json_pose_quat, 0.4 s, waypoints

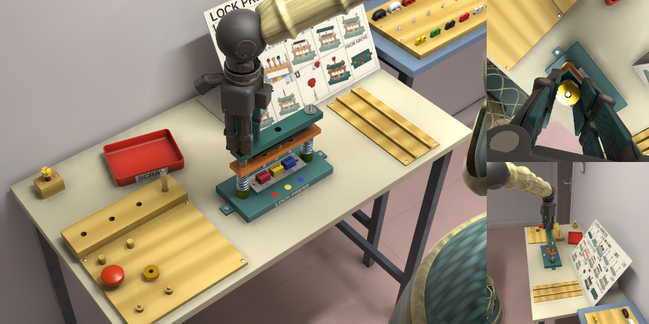R 692 -95 179, -1 -1 -100, 54 -84 0, 27. Base. Camera -97 509 1117, 56 -43 -71, -61 -79 0
{"arm": {"position": [0.692, -0.095, 0.179], "rotation": [0.001, 0.959, 0.282, -0.006], "gripper": 0.027}, "base": [0.000, 0.000, 0.000]}

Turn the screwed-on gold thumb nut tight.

{"arm": {"position": [0.694, -0.095, 0.179], "rotation": [0.005, 0.990, -0.138, -0.006], "gripper": 0.017}}
